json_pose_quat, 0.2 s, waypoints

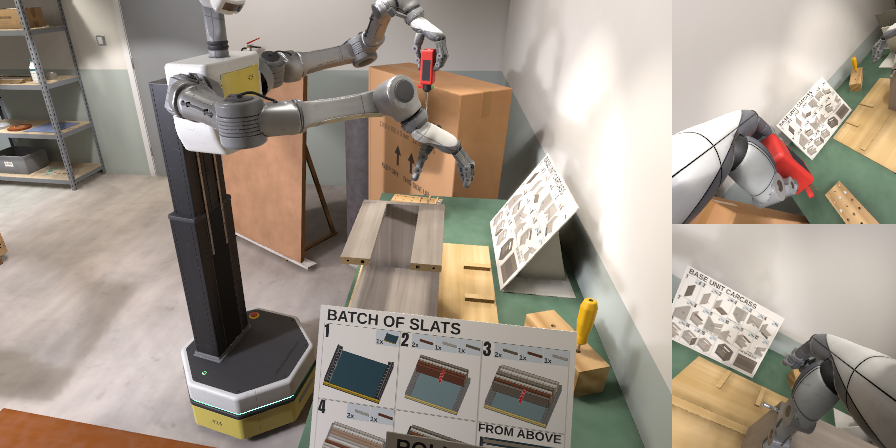R 799 -213 1079, -1 12 -99, 100 8 0, 104, tips 9 -10 133, 24 108 136, 6 113 135, -11 112 131. L 652 289 1257, -1 -4 -100, -98 18 0, 35, tips 14 -25 134, 19 -77 135, 5 -76 135, -13 -64 130. Base. Camera 975 -1310 1509, -34 82 -45, 93 37 -3
{"right": {"position": [0.799, -0.213, 1.079], "rotation": [0.045, -0.675, -0.735, -0.042], "gripper": 0.104, "thumb": [0.009, -0.010, 0.133], "index": [0.024, 0.108, 0.136], "middle": [0.006, 0.113, 0.135], "ring": [-0.011, 0.112, 0.131]}, "left": {"position": [0.652, 0.289, 1.257], "rotation": [0.017, 0.640, -0.768, 0.012], "gripper": 0.035, "thumb": [0.014, -0.025, 0.134], "index": [0.019, -0.077, 0.135], "middle": [0.005, -0.076, 0.135], "ring": [-0.013, -0.064, 0.130]}, "base": [0.000, 0.000, 0.000]}

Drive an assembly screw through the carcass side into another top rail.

{"right": {"position": [0.799, -0.210, 1.079], "rotation": [0.045, -0.674, -0.736, -0.042], "gripper": 0.103, "thumb": [0.009, -0.009, 0.133], "index": [0.025, 0.113, 0.134], "ring": [-0.011, 0.113, 0.131]}, "left": {"position": [0.652, 0.291, 1.257], "rotation": [0.017, 0.637, -0.770, 0.014], "gripper": 0.021, "thumb": [0.014, -0.076, 0.109], "index": [0.022, -0.044, 0.123], "middle": [0.006, -0.055, 0.127], "ring": [-0.013, -0.067, 0.131]}, "base": [-0.001, -0.008, 0.005]}
